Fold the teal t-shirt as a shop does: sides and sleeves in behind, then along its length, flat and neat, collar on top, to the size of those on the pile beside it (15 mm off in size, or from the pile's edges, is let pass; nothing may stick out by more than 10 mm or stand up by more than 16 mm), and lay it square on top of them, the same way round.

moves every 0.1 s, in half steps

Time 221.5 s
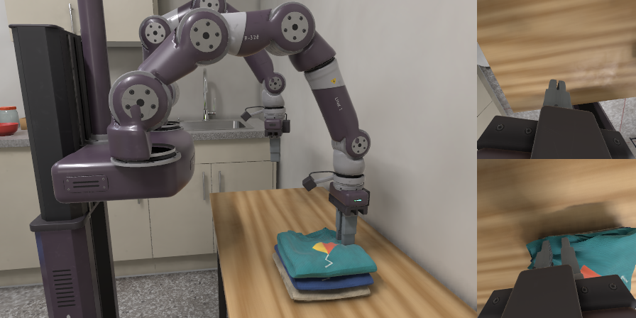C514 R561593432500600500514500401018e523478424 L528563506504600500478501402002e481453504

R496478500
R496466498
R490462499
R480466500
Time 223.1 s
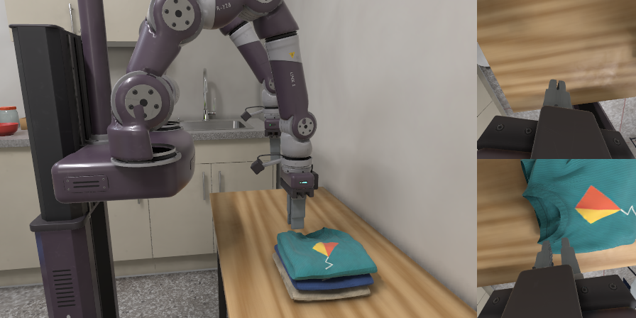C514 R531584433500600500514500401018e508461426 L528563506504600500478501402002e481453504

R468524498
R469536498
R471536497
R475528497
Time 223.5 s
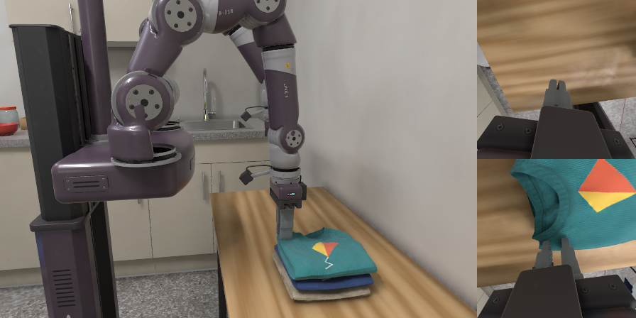C514 R525590432500600499514499401018e510465428 L528563506504600500478501402002e481453504

R484522498
R492516499
R496510500
hold
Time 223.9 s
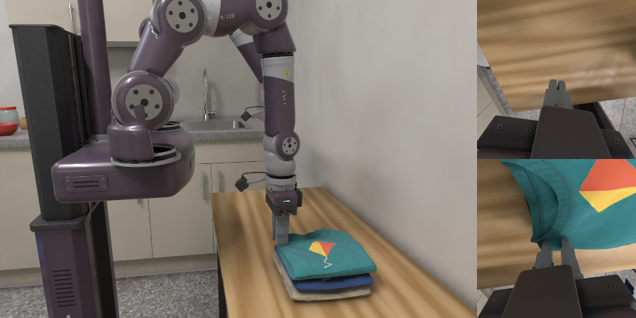C514 R523593432500600499514499401018e511468428 L528563506504600500478501402002e481453504

hold
hold
R496492498
R496480497
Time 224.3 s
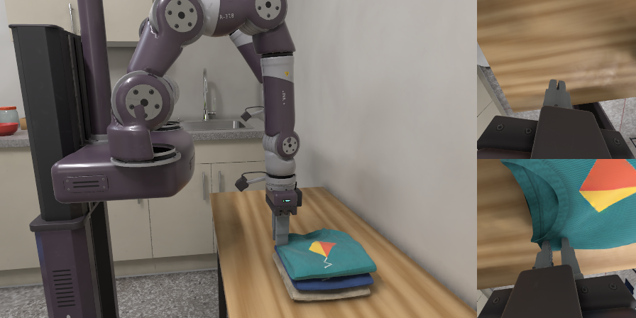C514 R523593432500600499514499401018e510467428 L528563506504600500478501402002e481453504

R497470492
R500466486
R504474467
R506486451
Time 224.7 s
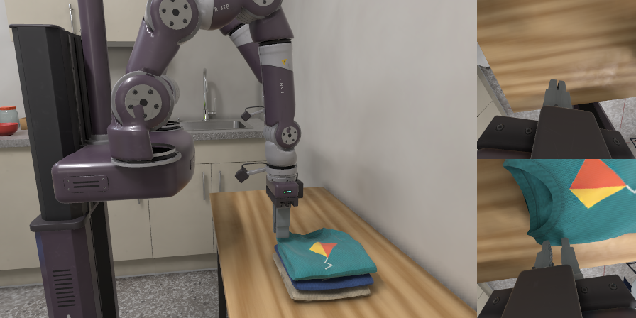C514 R524587429500600500514500401018e508462424 L528563507504600500478501402002e481453504

R507494443
R508500447
R502518464
R494534481
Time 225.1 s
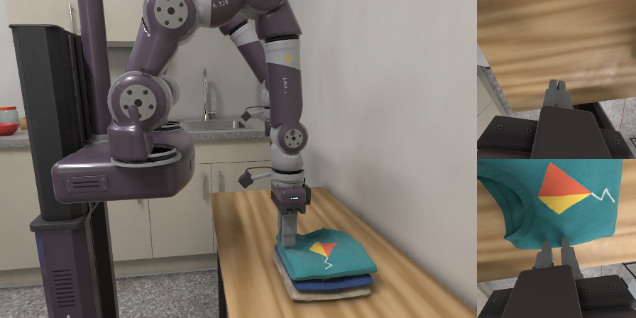C514 R525588419500600500514500401018e510463417 L528563506504600500478501402002e481453504

R493536493
R494526499
R496512498
R498504498
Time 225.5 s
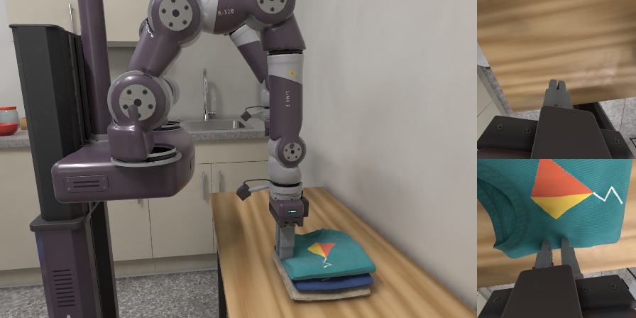C514 R524593418500600500514500401018e513467416 L528563507504600500478501402002e481453504

hold
hold
R500492498
R500478498
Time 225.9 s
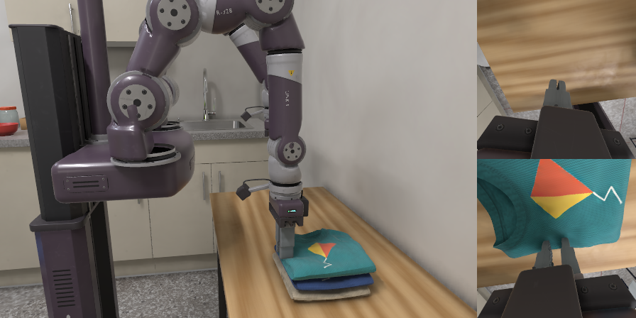C514 R524592418500600500514500401018e512467416 L528563507504600500478501402002e481453504

R499468492
R500464484
R504472465
R510486450
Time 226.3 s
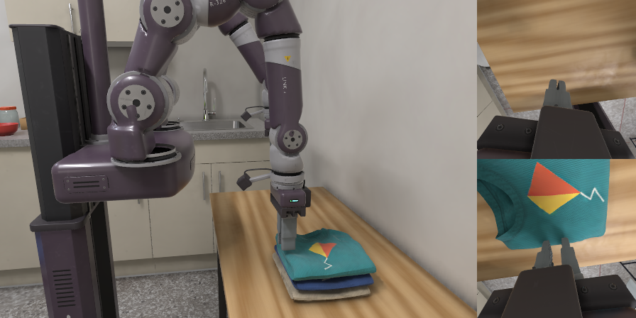C514 R525586414500600500514500401018e509461413 L528563506504600500478501402002e481453504

R511494442
R510500446
R504520463
R496538482
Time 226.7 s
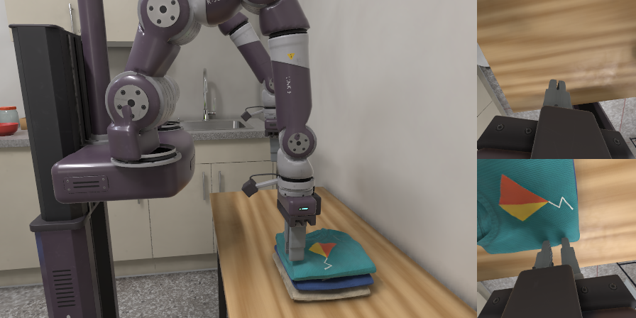C514 R527587404500600500514500401018e511462405 L528563506504600500478501402002e481453504

R493540493
R496528498
R498514500
hold
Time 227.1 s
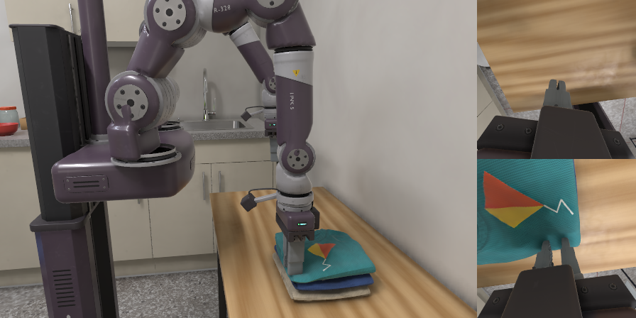C514 R526593403500600500514500401018e514467404 L528563506504600500478501402002e481453504

R498506500
hold
R498504500
R498494500
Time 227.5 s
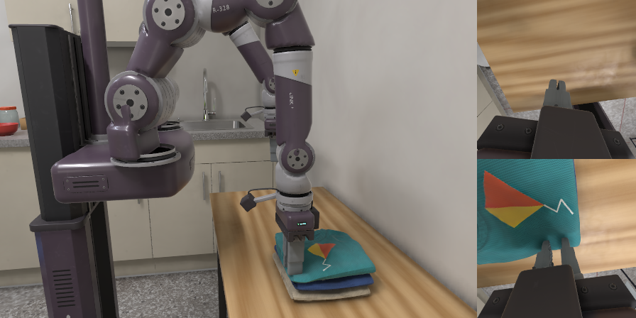C514 R526593403500600500514500401018e514467404 L528563506504600500478501402002e481453504

R498482498
R500464496
R499450494
R498446484
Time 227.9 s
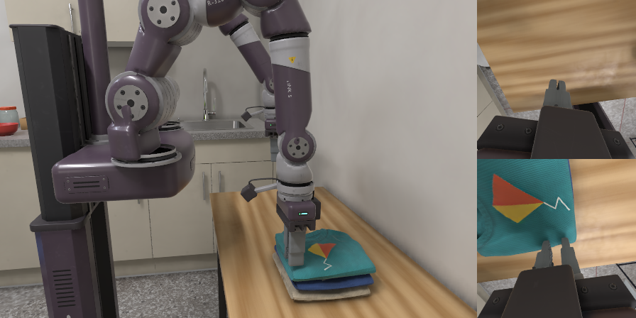C514 R526586402500600500514500401018e510461404 L528563506504600500478501402002e481453504

R495452474
R497462472
R497476476
R496488486
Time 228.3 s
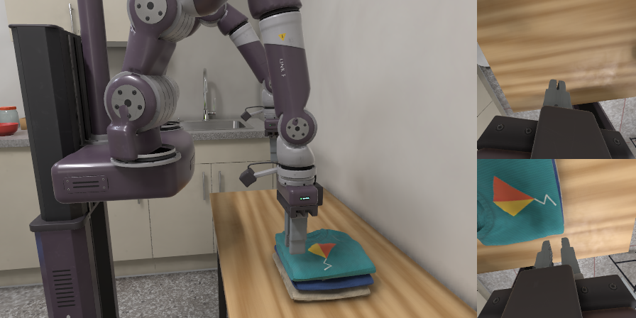C514 R526579397500600500514500401018e504455401 L528563506504600500478501402002e481453504

hold
hold
hold
R507498505
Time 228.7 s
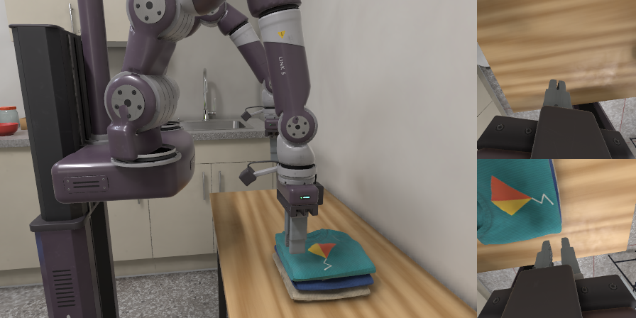C514 R526578396500600500514500401018e504455400 L528563506504600500478501402002e481453504

R517498510
R530500516
R541502521
R548502526
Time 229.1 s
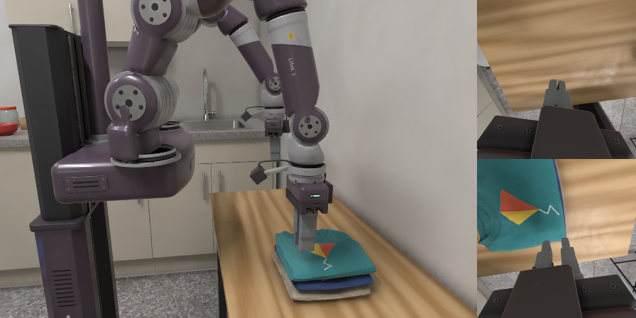C514 R532578399500600500514500401018e507456403 L528563506504600500478501402002e481453504

R552502528
R556504529
R558506531
R560510533
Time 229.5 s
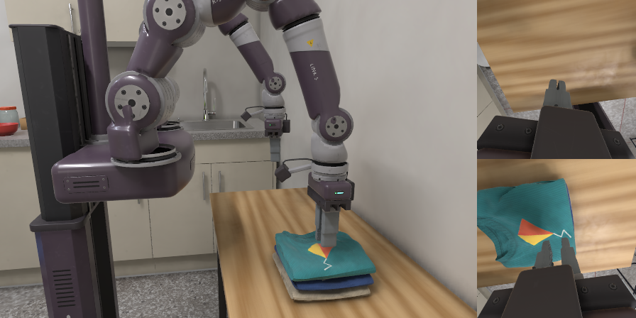C514 R544580406499600500514500401018e512461407 L528563506504600500478501402002e481453504

R560514533
R547522524
R532530516
R515542510
